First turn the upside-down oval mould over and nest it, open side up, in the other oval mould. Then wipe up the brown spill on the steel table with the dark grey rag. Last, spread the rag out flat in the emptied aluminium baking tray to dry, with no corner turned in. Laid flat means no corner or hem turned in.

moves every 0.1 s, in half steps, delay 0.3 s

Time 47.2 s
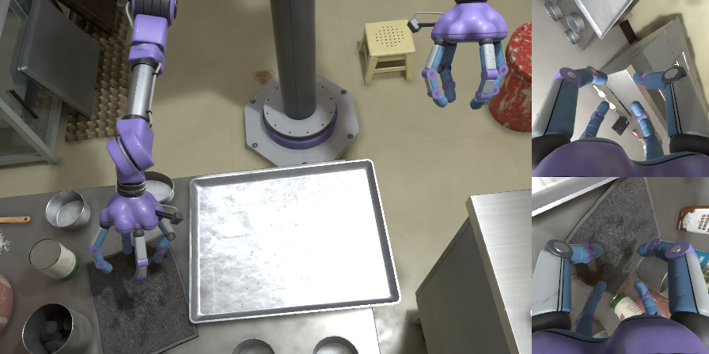C562 R399756337483578440416457468092t500444679i556500679m500556679r444500679 L581704402497571429475568569070t500544679i544500679m500455679r455500679

R510498503504512500500
hold
R502500500500502500500
hold
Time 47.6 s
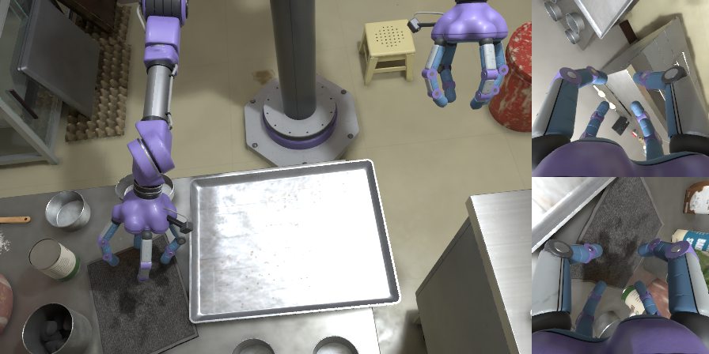C562 R404754338471580447410458486092t500444679i556500679m500556679r444500679 L581704402497571429475568569070t500544679i544500679m500455679r455500679

hold
R496510514498486502500t500504500i495500500m500495500r505500500
R495520530494472503500
R494534536494470503500t500504500i495500500m500495500
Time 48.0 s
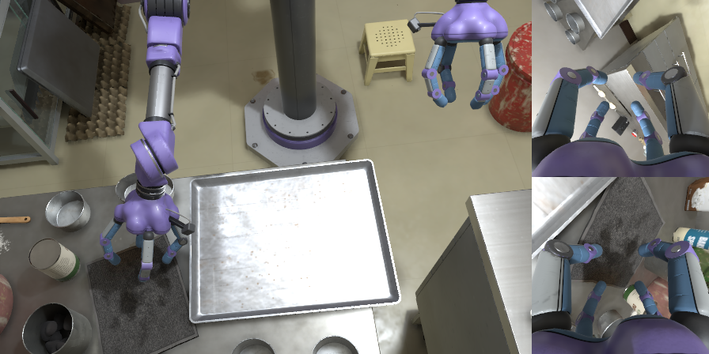C562 R405754338470580448410458487092t500444679i556500679m500556679r444500679 L581704402497571429475568569070t500544679i544500679m500455679r455500679

R499540528494476501500t500504500i495500500m500495500r504500500
R500544516496486502500t500504500i495500500m500495500r504500500
R501542508t500504500i495500500m500495500r504500500
R502526504t500504500i495500500m500495500r504500500
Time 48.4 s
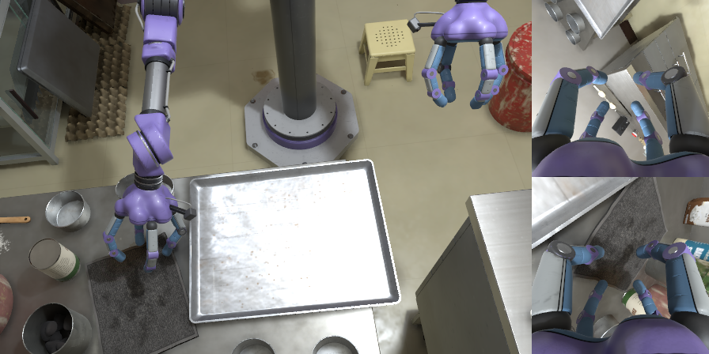C562 R404759344478578441414456473082t500449679i550500679m500551679r449500679 L581704402497571429475568569070t500544679i544500679m500455679r455500679

R502512504t500503501i495500500m500495500r504500500
R499512506t500502501i495500500m500495500r504499501
R502510504t500502501i495500500m500495500r503499501
R502510504t500503501i495500500m500495500r504498501
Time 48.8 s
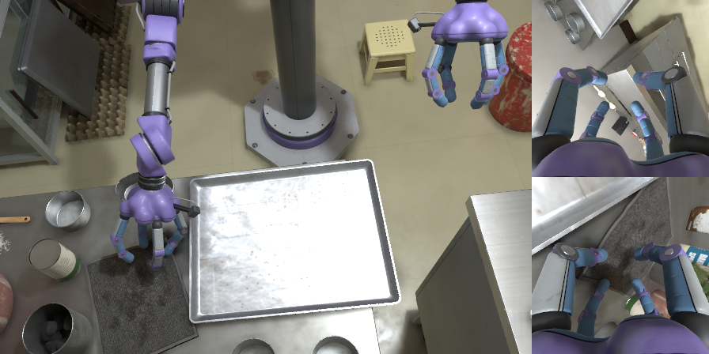C562 R405765345480576439416455471068t500456678i544500679m500544679r455501678 L581704402497571429475568569070t500544679i544500679m500455679r455500679

R502510504t500502501i495500500m500495500r504498500
R501510506t500503501i495500500m500495500r504498500
R501510506t500503501i495500500m500495500r504498500
R502510504t500503501i495500500m500495500r504498501
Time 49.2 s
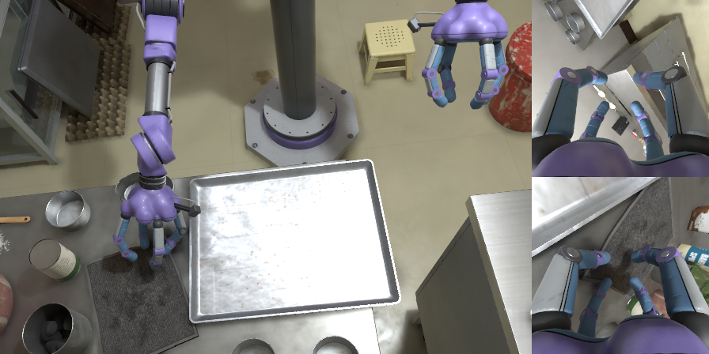C562 R405766346480577439416455471056t500463678i538500679m500538679r460502679 L581704402497571429475568569070t500544679i544500679m500455679r455500679

R502510504t500503501i495500500m500495500r503498501
R502510504t500503501i495500500m500495500r504498501
R501510506t500503501i495500500m500495500r504498500
Rt500503501i495500500m500495500r504498500
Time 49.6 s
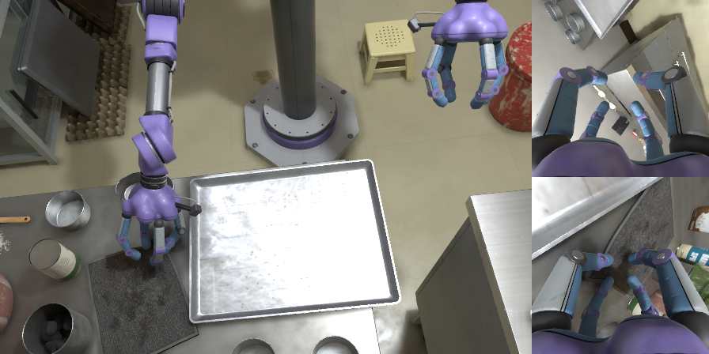C562 R405767347480577439416455471043t500469678i533500679m500533679r467502678 L581704402497571429475568569070t500544679i544500679m500455679r455500679

R502510504t500503501i495500500m500495500r504498501
R502508504t500503501i495500500m500495500r503498501
R502508504t500503501i494500500m500494500r504498501
R502508504t500503501i494500500m500494500r504498501
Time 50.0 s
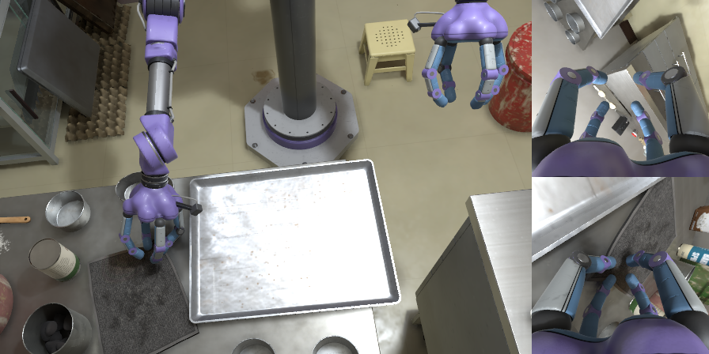C562 R405767347480577439416455471031t500476678i527500679m500527679r473502678 L581704402497571429475568569070t500544679i544500679m500455679r455500679

R502508504t500503501i494500500m500494500r504498501
R502510504t500503501i494500500m500494500r505498500
R502510504t500504501i494500500m500494500r505498500
R501510506t500504501i494500500m500494500r505498500
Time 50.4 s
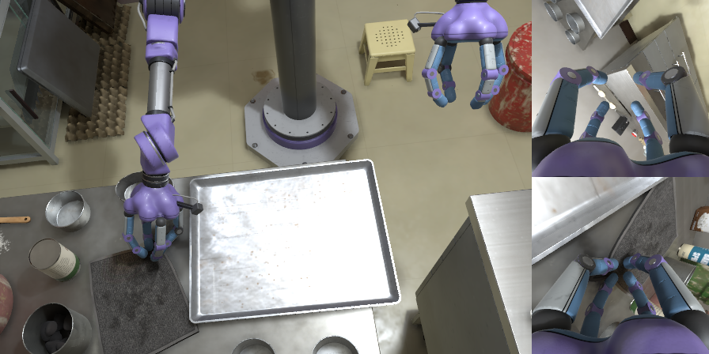C562 R406768348480576439416454471018t500482678i520500679m500520679r478502679 L581704402497571429475568569070t500544679i544500679m500455679r455500679

Rt500504500i493500499m500493499r505497500
R499510506t500505500i493500499m500493499r506497500
R501510506t500505500i493500499m500493499r506497499
Rt500505500i491500501m500491501r507496499
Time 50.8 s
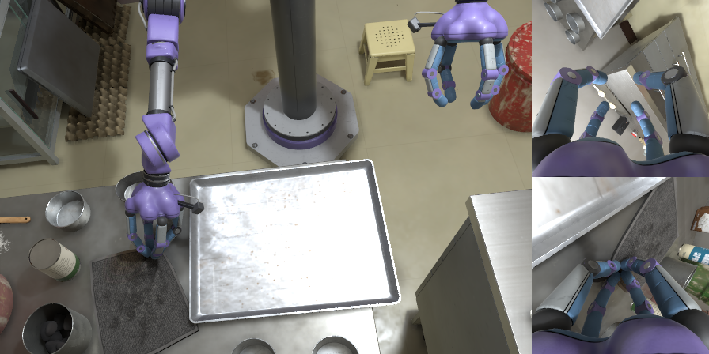C562 R406769349480576439416454471006t500488679i514500680m500514680r484503679 L581704402497571429475568569070t500544679i544500679m500455679r455500679

R500510504t500507500i490500499m500490499r508496499
Rt500508499i489499496r509496499
Rm500489495r511496499
Rr512496497
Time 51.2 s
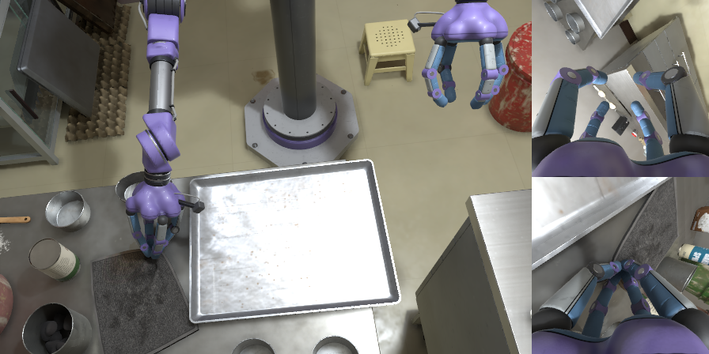C562 R406769349480576438416454471001t500491680i512501683m500512683r486504681 L581704402497571429475568569070t500544679i544500679m500455679r455500679

Rt500515492i476499488m499477488r521496487
Rt500525486i462500478m499463478r532496476
Rt500531481i453500469m499455470r540496468
Rt500530481
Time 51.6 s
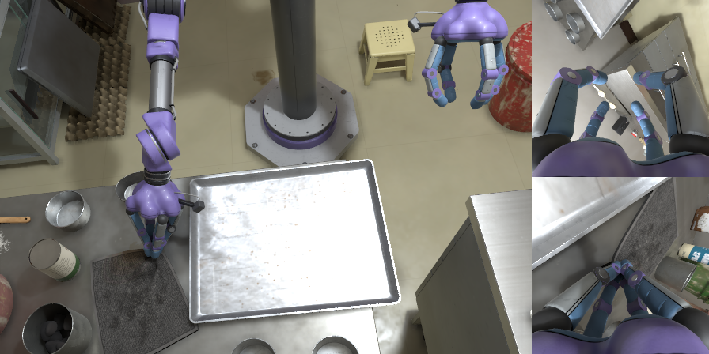C562 R406768350480576438416454471000t500492682i512500684m501510684r488504684 L581704402497571429475568569070t500544679i544500679m500455679r455500679

hold
R500510502
R502504502
R504494504
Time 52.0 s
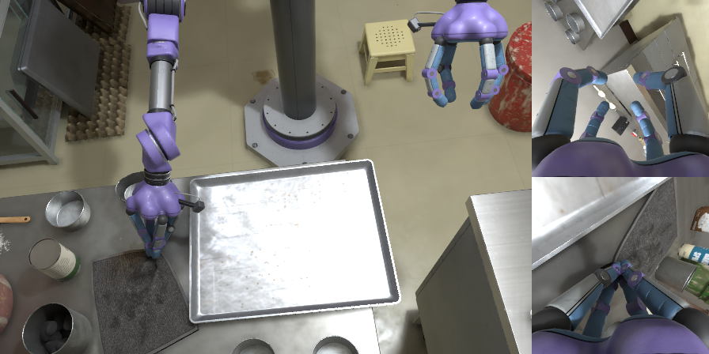C562 R406769350480576438416454471000t500493682i511500684m501508683r489503682 L581704402497571429475568569070t500544679i544500679m500455679r455500679

R505478507r539497470
R507460509
R509448509
R511446509
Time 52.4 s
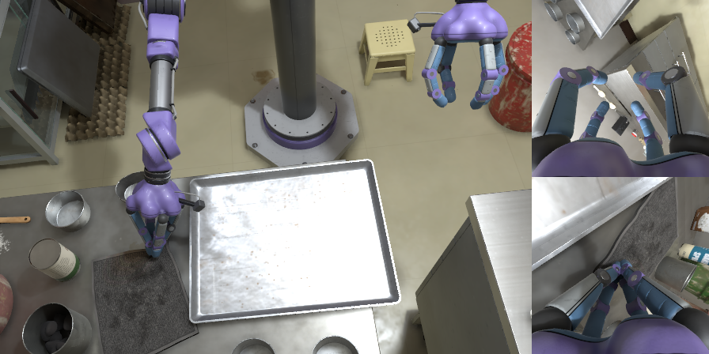C562 R407768350480577439416455471000t500493682i511499684m501507682r489502682 L581704402497571429475568569070t500544679i544500679m500455679r455500679

R511444509
R509446507
R507452507t500501497i494501496m499498497r505498497
R505464507i495501495
